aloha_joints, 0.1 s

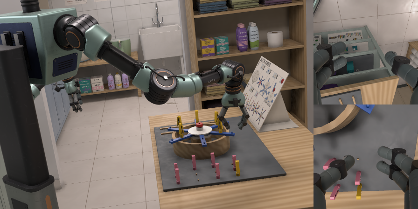R joints 18 46 67 51 -87 31, 492 -555 159, 11 10 -99, 68 -74 0, 31, tips 0 -24 145, 12 25 147, -12 23 147. L joints -7 14 123 14 -101 -137, 418 277 175, 25 0 -97, 79 58 20, 54, tips 0 36 145, 12 -35 147, -12 -35 146. Torso joints 937. Base. Camera -915 -1379 789, 72 62 -30, 62 -78 -12
[-0.125, 0.247, 2.153, 0.239, -1.759, -2.389, 0.43, 0.000, 0.036, 0.145, 0.012, -0.035, 0.147, -0.012, -0.035, 0.146, 0.312, 0.809, 1.175, 0.889, -1.524, 0.543, 0.25, 0.000, -0.024, 0.145, 0.012, 0.025, 0.147, -0.012, 0.023, 0.147, 0.937, 0.000, 0.000, 0.000]

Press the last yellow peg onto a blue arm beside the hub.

[-0.125, 0.247, 2.152, 0.238, -1.759, -2.389, 0.43, 0.000, 0.036, 0.145, 0.012, -0.036, 0.146, -0.012, -0.036, 0.146, 0.096, 0.946, 1.284, 0.934, -1.415, 0.914, 0.25, 0.000, -0.025, 0.145, 0.012, 0.025, 0.147, -0.012, 0.023, 0.147, 0.937, 0.000, 0.000, 0.000]
